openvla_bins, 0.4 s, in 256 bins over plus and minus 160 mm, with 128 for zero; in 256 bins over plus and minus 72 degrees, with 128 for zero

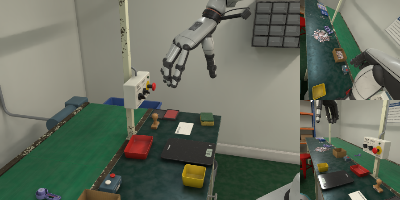R 145 -75 960, 3 92 39, -88 21 -42, 136, tips 21 -15 175, 30 148 177, 6 149 178, -18 150 173, -40 147 146. Camera 1464, -3 -92 -39

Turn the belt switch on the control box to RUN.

129 135 131 128 128 128 255 128 128 128 128 128 128 128 128 128 128 128 128 128 128 128
